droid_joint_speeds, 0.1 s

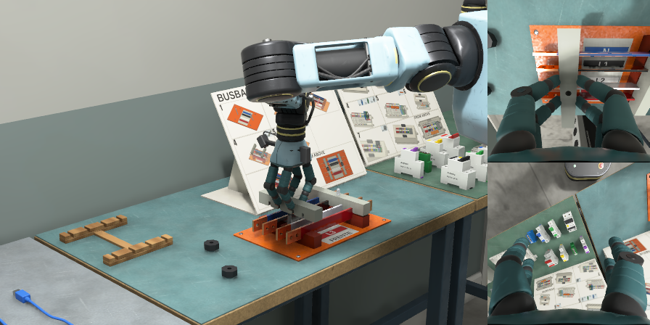R joints 95 39 -82 87 94 -101 -41, 519 -178 1139, 0 0 -100, 0 100 0, 112, tips 19 -66 131, 19 66 131, -19 66 131, -19 -66 131. L joints 44 91 -66 124 -103 71 -30, 346 366 939, 0 0 -100, 41 -91 0, 17, tips 19 16 129, 19 -17 131, -19 -17 130, -19 16 130. Torso joints 785. Base. Camera -1103 994 1511, 90 -32 -30, -34 -94 0

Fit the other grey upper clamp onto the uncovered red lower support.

[0.00, 0.00, 0.00, 0.00, 0.00, 0.00, 0.00, 0.00, 0.000, 0.000, 0.000, 0.000, 0.000, 0.000, 0.000, 0.000, 0.000, 0.000, 0.000, 0.000, -0.04, -0.04, -0.03, -0.04, -0.06, -0.05, 0.01, 0.98, 0.000, 0.000, 0.000, 0.000, 0.000, 0.000, 0.000, 0.000, 0.000, 0.000, 0.000, 0.000, 0.000, 0.000, 0.000, 0.00]
